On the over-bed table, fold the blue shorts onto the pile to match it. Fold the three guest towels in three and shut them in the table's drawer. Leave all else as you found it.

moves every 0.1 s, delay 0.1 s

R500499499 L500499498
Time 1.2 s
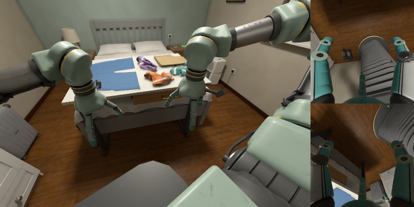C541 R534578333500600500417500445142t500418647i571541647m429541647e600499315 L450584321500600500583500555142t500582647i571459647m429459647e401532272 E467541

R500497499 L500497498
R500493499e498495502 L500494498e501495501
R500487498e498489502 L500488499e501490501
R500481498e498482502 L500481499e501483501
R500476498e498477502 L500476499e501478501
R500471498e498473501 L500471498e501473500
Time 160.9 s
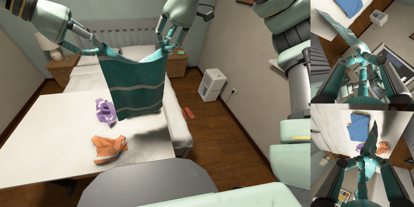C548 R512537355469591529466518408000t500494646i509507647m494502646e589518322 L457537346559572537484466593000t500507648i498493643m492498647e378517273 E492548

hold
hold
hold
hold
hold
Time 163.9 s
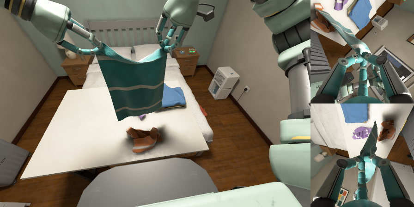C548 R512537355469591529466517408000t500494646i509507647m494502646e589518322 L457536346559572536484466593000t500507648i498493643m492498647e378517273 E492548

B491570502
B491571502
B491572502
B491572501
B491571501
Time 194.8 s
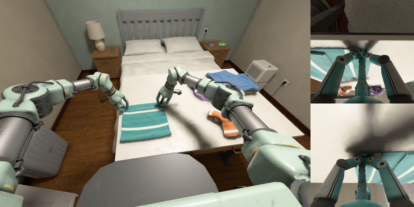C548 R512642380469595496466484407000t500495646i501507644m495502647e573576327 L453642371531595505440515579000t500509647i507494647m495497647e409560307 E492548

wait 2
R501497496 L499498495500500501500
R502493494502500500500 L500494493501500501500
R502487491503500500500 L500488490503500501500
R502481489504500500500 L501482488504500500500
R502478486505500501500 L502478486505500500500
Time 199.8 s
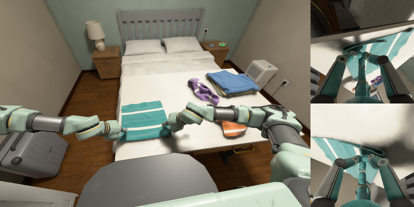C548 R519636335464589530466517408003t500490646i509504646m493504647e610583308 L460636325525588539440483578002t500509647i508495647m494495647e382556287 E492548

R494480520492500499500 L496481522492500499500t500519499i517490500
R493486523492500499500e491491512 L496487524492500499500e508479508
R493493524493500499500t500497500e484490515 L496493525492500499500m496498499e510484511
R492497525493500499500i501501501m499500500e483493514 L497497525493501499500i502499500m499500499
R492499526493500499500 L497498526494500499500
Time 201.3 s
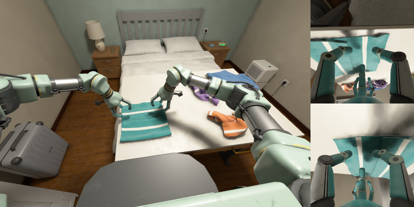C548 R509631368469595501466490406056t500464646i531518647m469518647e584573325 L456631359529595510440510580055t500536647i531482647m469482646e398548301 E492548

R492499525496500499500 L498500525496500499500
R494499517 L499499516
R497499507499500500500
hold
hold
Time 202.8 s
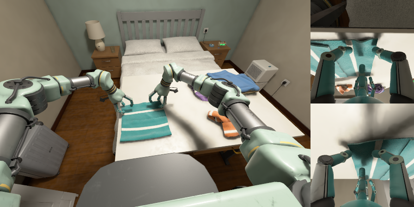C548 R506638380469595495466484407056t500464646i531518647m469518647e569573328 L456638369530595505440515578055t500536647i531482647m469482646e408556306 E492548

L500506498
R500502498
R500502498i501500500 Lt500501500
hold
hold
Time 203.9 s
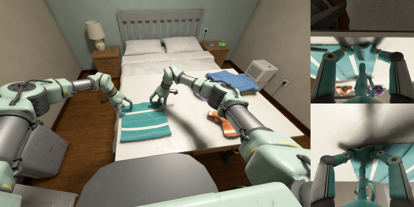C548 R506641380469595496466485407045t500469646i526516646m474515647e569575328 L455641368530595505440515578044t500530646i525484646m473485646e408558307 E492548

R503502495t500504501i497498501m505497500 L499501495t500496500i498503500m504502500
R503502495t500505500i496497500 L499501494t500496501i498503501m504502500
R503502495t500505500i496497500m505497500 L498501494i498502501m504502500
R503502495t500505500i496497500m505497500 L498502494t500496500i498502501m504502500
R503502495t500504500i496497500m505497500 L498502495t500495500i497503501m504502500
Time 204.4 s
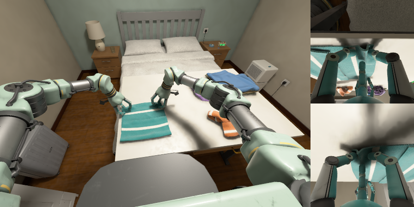C548 R507641379469595496466485407030t500477646i520512646m480511647e571576328 L455641367530595505440515578031t500523647i520487646m479488646e407558306 E492548

R503502495t500504500i497497500m505497500 L499502494t500495500m504502500
R503502495t500504500i497497500m505497499 L499502494t500496500i497503500m504503500
Rt500504501i497497501m505497500 L499502494t500496500i497503500m504503500
R503502496t500504501i497497501m505497500 L498502495t500496501i498503501m504503500
R503502495t500504500i497497500m504498500 L498501495i498503501m504502500
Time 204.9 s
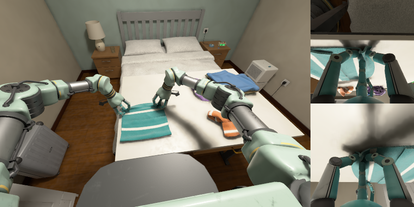C548 R508642377469595496466485407016t500484646i514509646m487507647e573576327 L454642365530595505440515578018t500516646i514490646m485491647e405557305 E492548

R503502495t500505500i496496500m505497500 L498502495t500496501i498503501m504502500
R503502495t500505500i496496500m506497499 L499502495t500495500i497503500m505502500
Rt500505500i496496500m506496499 L499502495t500494500i497504500m505503500
Rt500500499i495496499m507495498 Lt500499499i496504500m506504499
Ri494496499m503497498 Lt500499499m507504499
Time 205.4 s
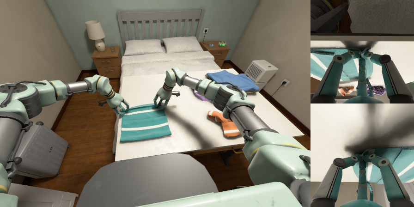C548 R509642377469595496466485407008t500488648i510507647m490507649e575576327 L454642364530595505440515578010t500511648i511492647m488493648e404557304 E492548

R501503497i494495499 Li495505499m503502498
Rt500503499i497497498m506496497 Lt500497499i498503499m504503498
Rt500513494i486491490m518489489 Lt500487493i485510490m517510489
Rt500523487i474484478m529482477 Lt500477486i474516479m529517478
Rt500530481i468480468m534478467 Lt500471480i466520469m535521468
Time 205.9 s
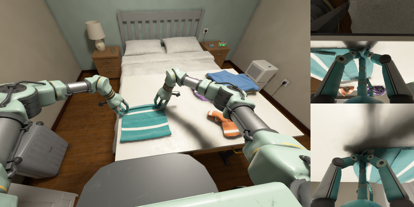C548 R509642376469595496466485407004t500487647i506505647m494505648e575576327 L454642364531595505440515578006t500512647i509494647m491495648e404557305 E492548

Rt500529481m532479468 Li467520470
Ri469480469 Lm534519469
R501501497500500499500 L499501497i468519471
R502498496 L500498496
R502493494501500500500 L500493495501500500500
R503487491503500500500 L501487493503500501500
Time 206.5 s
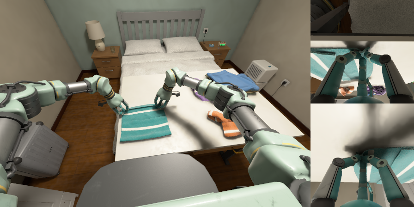C548 R509641376470595496466485407001t500488646i506505647m496505647e575576327 L454641363531595505440515578003t500511646i508495646m492496647e404557304 E492548

R504482488505500501500 L501482490505500501500
R504480486506500501500 L502480488506500501500e488483493
R505482484506500501500 L502481486506500501500e488484493
R504483484506500501500 L502483486506500501500e489484494
R504486483506500501500 L502486485506500501500
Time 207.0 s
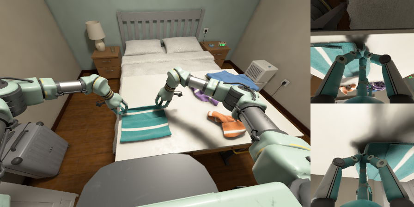C548 R510635371468595504466492406001t500488646i506505646m496505647e584575325 L454635360529595512440508580003t500511646i508495646m492496647e398551301 E492548

R504485482506500501500 L502486484506500501500
R505486481506500501500 L503486482507500501500
R505488478506500501500 L503487480507500501500
R505489478506500501500 L503489479506500501500
R505492481505500500500 L502491482505499501500
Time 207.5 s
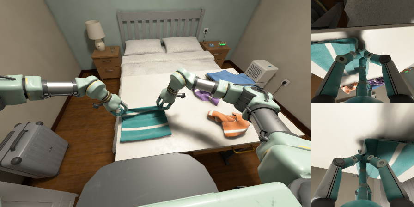C548 R512629363467594513466501406001t500488646i506505646m496505646e593573322 L456629353528594522440499580003t500511646i507495646m492496647e393544297 E492548

R504494486504500500500 L502494486504499500500
R503497492
L500498496501500500500
hold
hold
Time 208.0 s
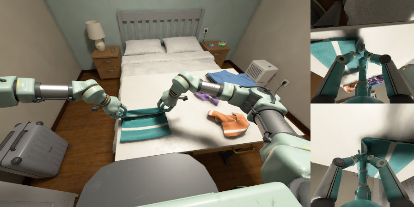C548 R513628359467593517466505406001t500488646i506505646m496505646e597573320 L457627349528593526440496580003t500511647i507495646m492496647e390543294 E492548

hold
hold
R502499495501501500500 L499500495
R503500491502501500500 L499501492502500501500
R505502486503500501500 L500502486503500501500
R506503482504500501500 L500503482504500501500
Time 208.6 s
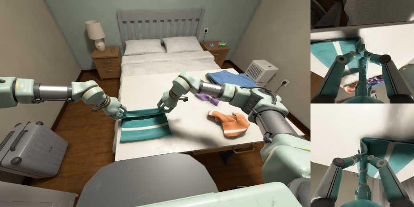C548 R514628357466592518466506406001t500488646i506505646m496505646e598574319 L457628347527592527440495580003t500511646i507495646m492496647e389543294 E492548

R506505480505500501500 L501505480505500501500
R506506479505500500500 L501507480505499501500
R506507480505500500500 L501508481505499501500
R506508480504500500500 L500508481505499501500e494509495
R506508481504501500500 L500509482504500501500
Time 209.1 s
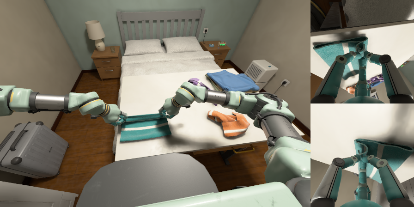C548 R516630349465590525466512407001t500488646i506505646m496505646e603577315 L458630340526590533440488579003t500511646i507495646m492496647e386546291 E492548

R506510481504501500500 L500510482504500501500
R506511482503501500500 L500512482503499501500
R506513483503500500500 L500513483503499501500
R505512486502500500500 L500512486
R505510489502500500500 L499509490502499501500
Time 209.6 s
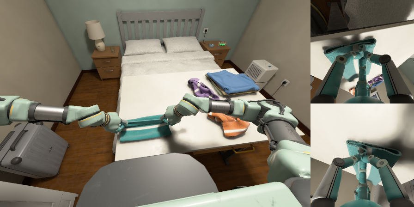C548 R517635342464589529466517407001t500488646i506505646m496505647e607581311 L459635333526589538440483578003t500511646i507495646m492496647e384551290 E492548

L499505493
R503502497
hold
hold
R502500500499501499500t500528482i469481471m531480469 L497500499498500500500i469519472m533518470
R502500500497501499500t500518488i479486481m521485480 L497500499496500500500t500482488i478513482m524513480
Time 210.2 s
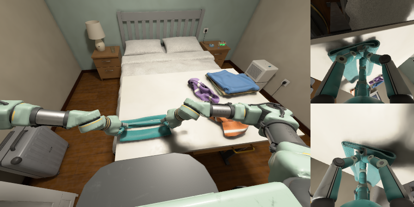C548 R517637340464588530466518408001t500488646i506505646m496505647e608583310 L459637331525588540440482578003t500511646i507495646m492496647e384554289 E492548

R503500501494501498500t500500497i500499495m499498495 L496500500494499500500t500501496i499501495m502500494
R503499502492501498500t500486500i517508500m482508500 L497500500492499500500t500516500i515492500m486491499e505488506
R503499502490501498500t500484501i520510501m479510501 L497500500491499500500t500518501i518491501m484490500
R501498501490500498500t500484501i520510503m480510502 L498499500490500499500t500517502i517491503m483490502
R500498500490500498500t500494500i509505501m491505501 L499499500490500499500t500506500i508496501m492495501
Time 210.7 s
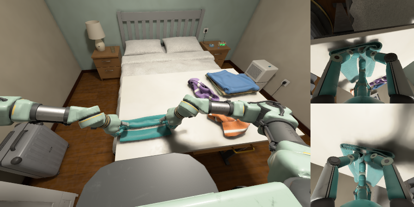C548 R518637340466591523465511407025t500477646i516510645m484509646e607581311 L458637331526591532440489579026t500523646i517490645m483490645e385550290 E492548

R500498500490500498500t500499500i502501500m498501500 L500498500490500498500m498499501
R500498500490500499500i498499500m502499500 L500498500490500499500t500498500i498501500m501501500
R500498500491500499500t500508498i490494497m510494497 L500498500491500498500t500493498i491506497m509505497
R500498500492500499500t500514495i482489492m518490492 L500498500492500499500t500486495i483510492m517510492
R500499500494500499500t500515495i482490492m518490492 L500498500494500499500t500485494i481511491m519511491
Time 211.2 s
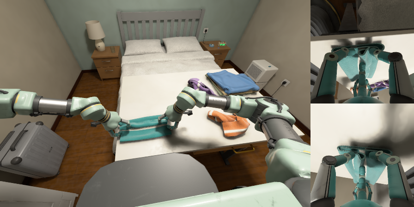C548 R519637340468594509466497406037t500473646i523513646m477513646e605579313 L458637331528594518440503580037t500527646i523487646m477487646e387547292 E492548

Rt500507498i492495497m508495497 Lt500493498i491505497m509505497
Rt500500501i501501502m499500502 Lt500500502i500500502m499500502
Rt500497502i505503504m495503504 Lt500503503i505497504m495497504
Rt500497503i505503504m495503504 Li505497504m495497504
Rt500497502i504503503m496503503 Lt500502502i504498503m496498503
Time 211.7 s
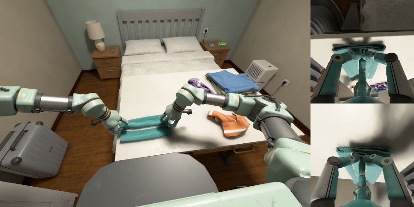C548 R518637340469595504466492406011t500484643i510506642m490506642e603579314 L458637331529595513440508579011t500517644i510494642m489494642e388546293 E492548

Ri503502502m497502502 Li503498502m497498502
R500498498499500500500t500499501i503501502 L501499498m497498501
R501498494497500499500t500499501i502501501m498501501 L501499494497500499500i502499501m498499501
R501498489493500499500i502501501m498501501 L503499489493500499500m498499501
R501498483488500498500e497500502 L504499483487500498500t500501500e505498505
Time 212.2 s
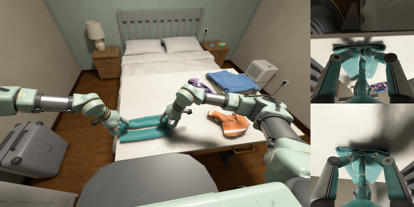C548 R519637340469595503465491407020t500481646i515509645m485508645e603579315 L458637331529595512440508579020t500519646i515491645m485491645e388546293 E492548

R501497478484500498500t500492501i509505501m491505501e496496504 L506498478484500497500
R503495473485500498500 L506495473485500497500i501499501
R504493470489500499500 L506493471489500498500t500500501
R504490472 L504490473
R503487478499500500500 L501487478499500500500t500504501i505497501m495497501
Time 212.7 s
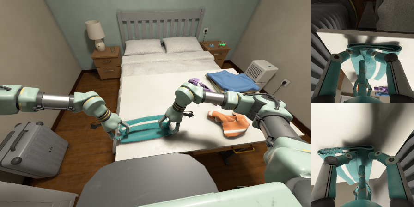C548 R520636330471595485465475410038t500473647i523513647m477513646e603578315 L460636321532594494440526576022t500520646i516490646m484490646e388546293 E492548

R502484487503500500500 L498484484503500501500t500508500i508496500m492496501
R501483494506500501500 L495482490506500501500m493496501
R502481499507500501500 L494481494507500501500
R503479501507500501500 L493479497508500501500
R504476502507500501500 L492477497507500501500
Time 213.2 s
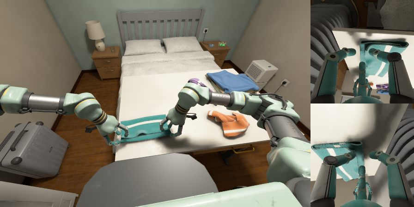C548 R521630325471595488465478409040t500473647i524514647m476514646e606576314 L459630315532595497440522577038t500528647i523487646m477486647e384542289 E492548

R505475503508500501500 L492475498508500501500
R507473504508500501500 L491473500508500501500e492481487
R508471505508499501500 L491472502508500501500
R510469507507500501500 L490469505507500501500
R512468509507500501500 L490468507507500501500
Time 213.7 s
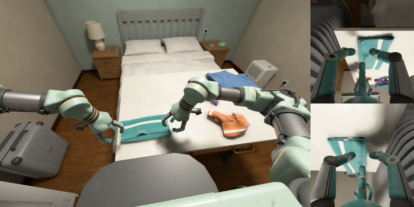C548 R523619327469595499465488407040t500473647i524514647m476514646e610569313 L456620315530595509440512579039t500528646i524486646m476486647e380534283 E492548

R514466511507500501500 L488465510507500501500
R515465513507500501500 L488465511507500502500
R514468512507500501500 L488468511506500501500
R511475510505500501500 L491475510505500501500
R507484505 L494485507
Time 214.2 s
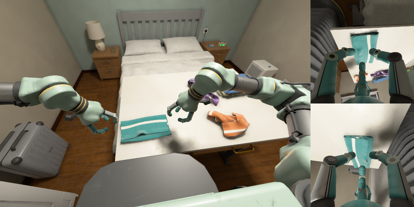C548 R529605333468594510465498406040t500473647i524514647m476514646e615561311 L451606320528594519440502580039t500528646i524486646m476486647e376527276 E492548

L498493503
hold
hold
R500499499
hold
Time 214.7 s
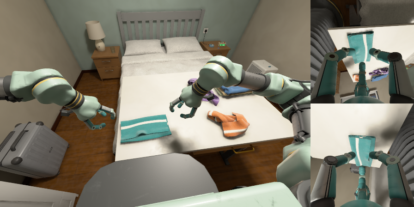C548 R530602334467594512466500406040t500473647i524514647m476514646e617559310 L449602322528594521439501580039t500528646i524486646m476486647e375526274 E492548

B500496500
B499489500
B498480500
B498472500
B497464500
B497457500
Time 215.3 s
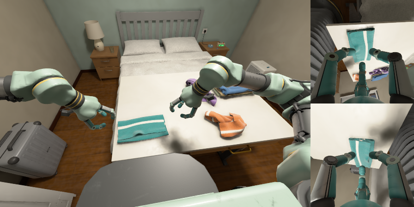C548 R531601334467594512466500406040t500473647i524514647m476514646e619559310 L450602322528594521439501580039t500528646i524486646m476486647e377525275 E492548

B496450500
B496444500
B495439500
B495435500
B495431500
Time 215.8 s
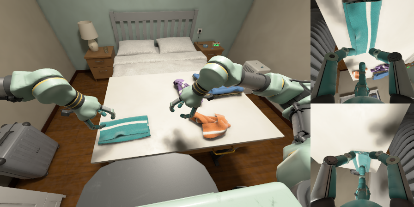C548 R531602334467594512466500406040t500473647i524514647m476514646e618559310 L449602322528594521439501580039t500528646i524486646m476486647e376525274 E492548

B494428500
B494427500
B494427500
B495428500
B494429500
